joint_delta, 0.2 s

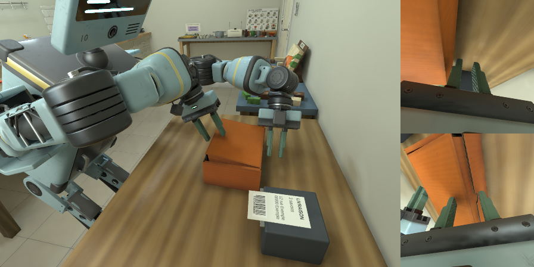R joints 145 16 -96 109 81 -85 5, 511 -8 100, 46 -1 -89, -89 1 -46, 44. L joints 129 4 -91 37 121 -75 -60, 689 -15 64, 0 -55 -84, 100 -1 0, 20. Torso joints 285. Base. Camera 642 -556 438, -26 82 -51, 96 28 -5

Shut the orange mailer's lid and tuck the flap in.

R533489465582374486605500 L496446509383503467446500 B500500500
